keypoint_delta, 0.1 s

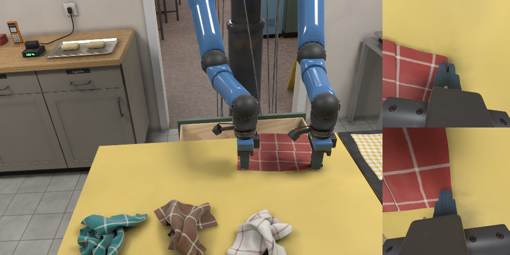R 124 729 892, 1 100 3, -8 4 -100, 0. L 353 731 873, 1 100 4, -7 4 -100, 3. Base. Camera 1547, -4 54 84, 100 7 0

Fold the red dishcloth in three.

R499498501502498523498500477 L500500500500500504500500496 B500500500
